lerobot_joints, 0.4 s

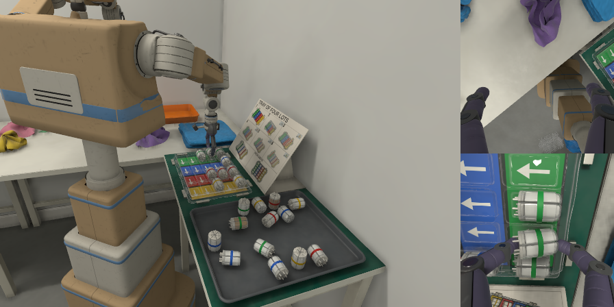R joints 72 7 -103 41 -67 -1 87, 465 -200 42, 0 0 -100, 77 63 0, 47, tips 0 -32 145, 0 32 146. L joints 125 24 -111 91 -84 31 -117, 413 230 373, 0 0 -100, 0 -100 0, 126, tips 0 75 146, 0 -74 147. Torso joints 610. Base. Camera -632 -662 634, 85 28 -45, 34 -94 5
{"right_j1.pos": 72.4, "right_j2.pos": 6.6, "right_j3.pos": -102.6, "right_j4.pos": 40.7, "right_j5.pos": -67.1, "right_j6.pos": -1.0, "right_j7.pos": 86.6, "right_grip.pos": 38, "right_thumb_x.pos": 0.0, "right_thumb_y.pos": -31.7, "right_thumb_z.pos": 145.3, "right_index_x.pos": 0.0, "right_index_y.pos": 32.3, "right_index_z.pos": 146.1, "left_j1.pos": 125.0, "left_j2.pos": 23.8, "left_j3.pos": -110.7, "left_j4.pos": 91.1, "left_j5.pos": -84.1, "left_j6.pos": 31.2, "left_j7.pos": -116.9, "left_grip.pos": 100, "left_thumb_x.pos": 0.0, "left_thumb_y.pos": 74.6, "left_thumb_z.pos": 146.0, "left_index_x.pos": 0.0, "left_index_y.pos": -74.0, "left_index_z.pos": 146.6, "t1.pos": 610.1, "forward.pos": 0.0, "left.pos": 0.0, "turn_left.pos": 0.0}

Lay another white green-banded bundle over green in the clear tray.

{"right_j1.pos": 72.1, "right_j2.pos": 6.4, "right_j3.pos": -102.7, "right_j4.pos": 40.2, "right_j5.pos": -66.7, "right_j6.pos": -1.1, "right_j7.pos": 86.4, "right_grip.pos": 26, "right_thumb_x.pos": 0.0, "right_thumb_y.pos": -22.0, "right_thumb_z.pos": 143.3, "right_index_x.pos": 0.0, "right_index_y.pos": 17.4, "right_index_z.pos": 143.1, "left_j1.pos": 125.0, "left_j2.pos": 23.8, "left_j3.pos": -110.7, "left_j4.pos": 91.0, "left_j5.pos": -84.1, "left_j6.pos": 31.2, "left_j7.pos": -116.9, "left_grip.pos": 100, "left_thumb_x.pos": 0.0, "left_thumb_y.pos": 74.6, "left_thumb_z.pos": 146.0, "left_index_x.pos": 0.0, "left_index_y.pos": -74.0, "left_index_z.pos": 146.6, "t1.pos": 610.1, "forward.pos": 0.0, "left.pos": 0.1, "turn_left.pos": 0.0}
